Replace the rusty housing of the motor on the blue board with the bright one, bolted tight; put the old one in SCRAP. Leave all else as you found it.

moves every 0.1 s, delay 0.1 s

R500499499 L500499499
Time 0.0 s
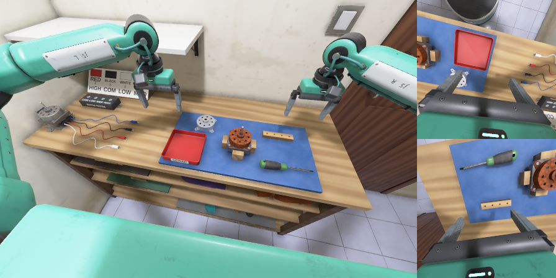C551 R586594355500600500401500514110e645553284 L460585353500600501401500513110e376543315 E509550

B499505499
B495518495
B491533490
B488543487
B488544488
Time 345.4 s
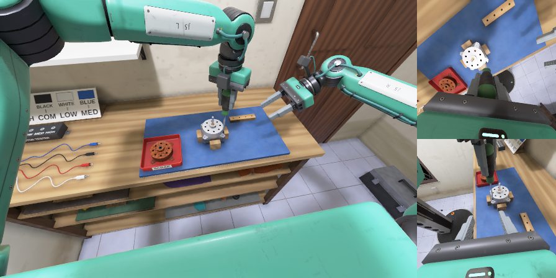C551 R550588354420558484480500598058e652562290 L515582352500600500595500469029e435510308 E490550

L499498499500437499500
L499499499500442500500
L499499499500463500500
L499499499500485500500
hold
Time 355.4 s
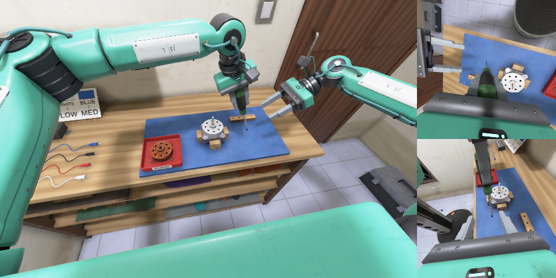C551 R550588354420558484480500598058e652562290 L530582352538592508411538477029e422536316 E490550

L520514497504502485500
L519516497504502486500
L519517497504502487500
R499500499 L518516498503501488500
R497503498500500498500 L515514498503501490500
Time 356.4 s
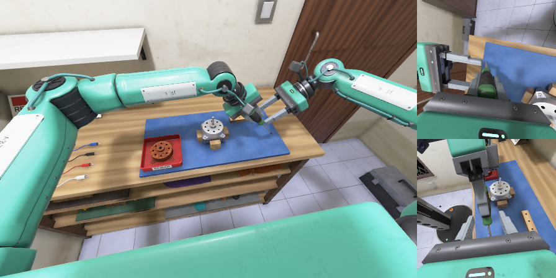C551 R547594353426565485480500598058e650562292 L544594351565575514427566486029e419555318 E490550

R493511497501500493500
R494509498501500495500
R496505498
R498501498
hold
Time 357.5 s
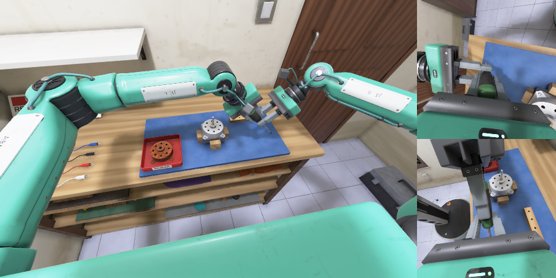C551 R544599352431571486480501598027e649563295 L544594351565575514427566486029e419554318 E490550

hold
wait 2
L500499498499500499531
hold
L499499499500500500500
hold
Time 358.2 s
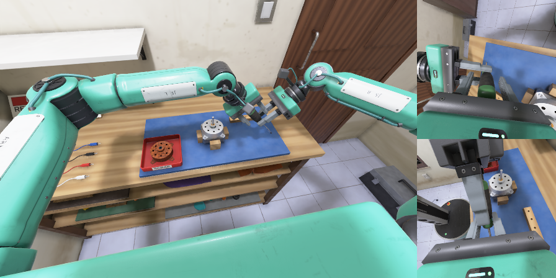C551 R544599352431571486480500598027e649563295 L544594351565575513427567485060e419555318 E490550

R500498498 L499498498
hold
L496496498
L492492498
L487485497
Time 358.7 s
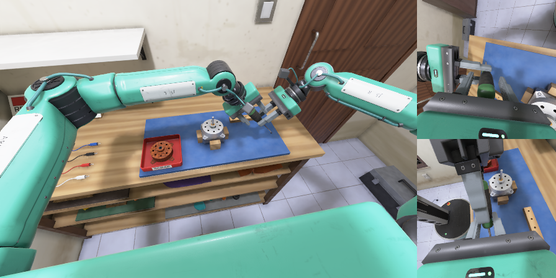C551 R545599352431571486480500598027e649563295 L543592351565575513427566485060e417554318 E490550

L483480496
R499499499 L480477495
R499501499501500499500 L478475495
R500506499501500495500 L477473495
R501512499502499490500 L475471495
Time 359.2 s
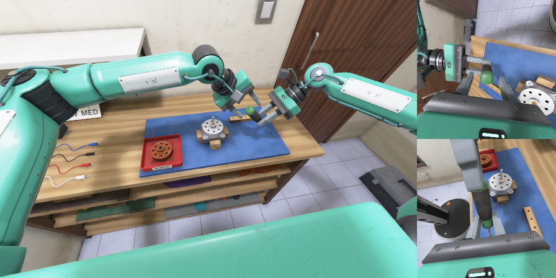C551 R545600352433573486480500598027e649563295 L533581349565575514427566485060e408549315 E490550

R502519499503498484500 L473468494e479485491
R503525499505498479500 L471467493e476484489
R504529498505498476500 L470466493
R505530499505499475500 L470466494
R506530499506499475500 L473468494
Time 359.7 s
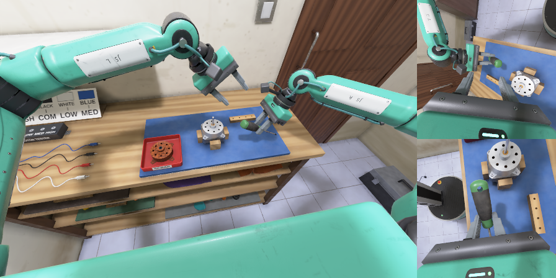C551 R547614352464593491477500597027e643563304 L518564346565575514427566485060e396541309 E490550

R506528500506498475500e480499526 L477473495
R505526499505498478500e481499524 L484481496
R503525499504498482500 L492490497
R502523499503499488500
R501519499501500493500
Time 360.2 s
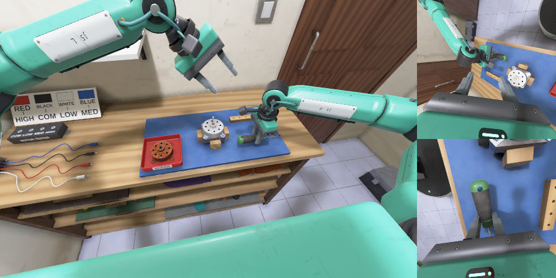C551 R550628353498600500475500597027e635563314 L512556344565575514427566485060e392538306 E490550

R501514499
R500510498
R499505499
hold
hold
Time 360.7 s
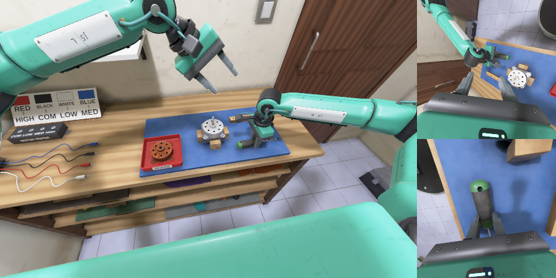C551 R550632353500600499475501597026e634565315 L512556344565575514427566485060e392538306 E490550

hold
hold
hold
L499499500
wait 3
R499501499501499500540
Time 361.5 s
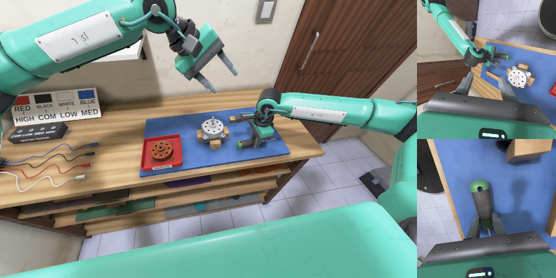C551 R550632353500600499475501597026e634565315 L512556345565575514427566485060e392538306 E490550

R499500499501499500540
R499500499500500500540
R499499499500500500522
hold
hold
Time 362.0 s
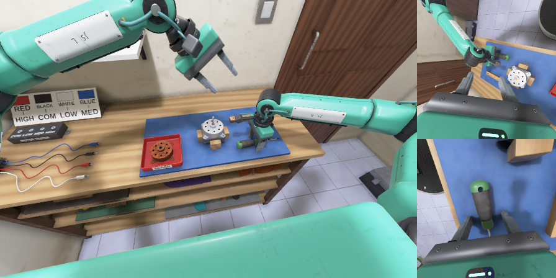C551 R550633353500600500474500597070e634565315 L512556345565575514427566485060e392538306 E490550

hold
hold
R499495499
R499489499
R499482499
R500477498
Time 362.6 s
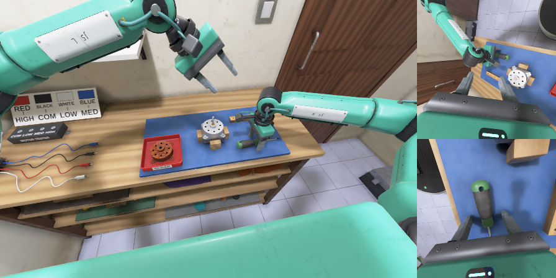C551 R550629353500600500474500597070e634564315 L512556345565575514427566485060e392538306 E490550

R500473497
R500470495
R500467493e502486499
R501465491
R501466490
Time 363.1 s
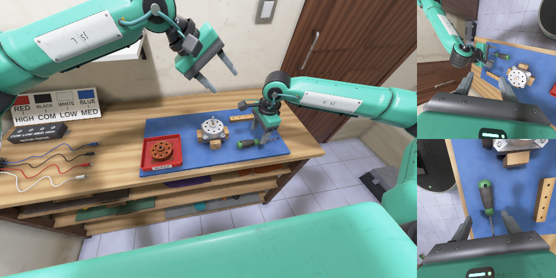C551 R550613350500600500474500597070e636558313 L512556345565575514427566485060e392538306 E490550

R501471491
R500480494
hold
hold
hold
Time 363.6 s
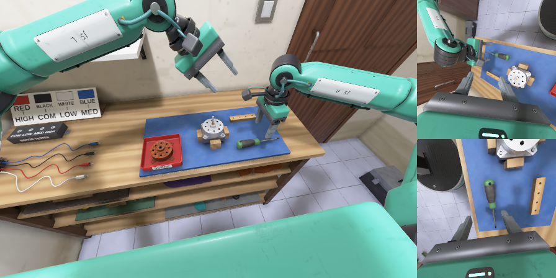C551 R551605348500600500474500597070e636555312 L512555345565575514427566485060e392538306 E490550

hold
R499499498
hold
hold
hold
hold
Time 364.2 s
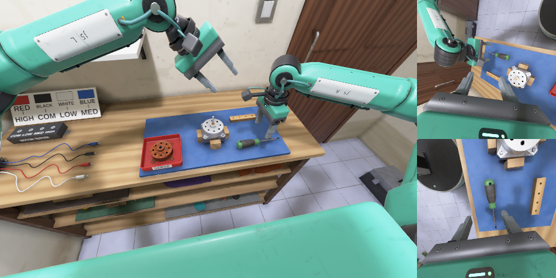C551 R551605348500600500474500597070e636555312 L512555345565575514427566485060e392538306 E490550

hold
hold
hold
hold
hold
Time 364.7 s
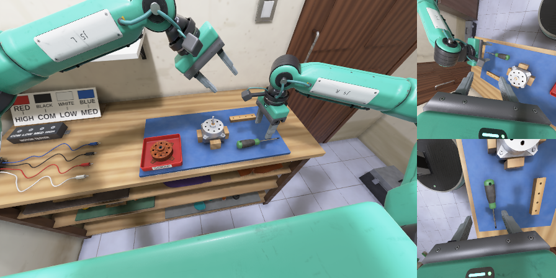C551 R551605348500600500474500597070e636555312 L512555345565575514427566485060e392538306 E490550

done
